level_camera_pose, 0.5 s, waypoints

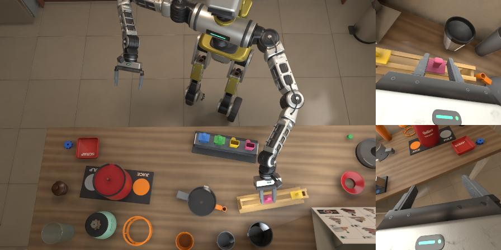R -311 1297 669, -16 62 -77, -98 0 20, 110. L 344 1374 127, 11 64 -76, -99 0 -15, 44. Base. Camera 2288, -1 94 34, 100 1 0
R422824417484562423402500520110 L586843282511564424401500485044 B500500500

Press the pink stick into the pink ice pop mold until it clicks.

L586842282511564424401500485008
